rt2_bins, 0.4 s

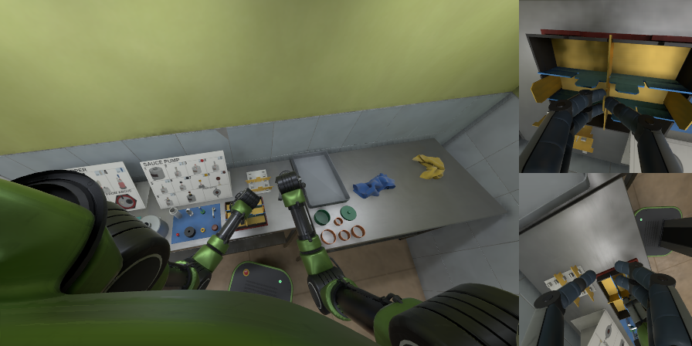R 492 -13 200, 0 0 -100, -100 -6 0, 26, tips 0 -22 145, 12 21 146, -12 21 146. L 411 171 63, 22 -10 -97, -35 92 -17, 0, tips 0 6 145, 12 -8 146, -12 -7 146. Base. Camera 100 16 970, 53 12 -84, 22 -98 0

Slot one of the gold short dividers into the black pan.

0 128 128 128 128 128 128 203 128 128 128 128 128 128 128 128 128 128 128 129 128 128 128 238 128 142 132 128 115 132 128 115 132 128 128 128
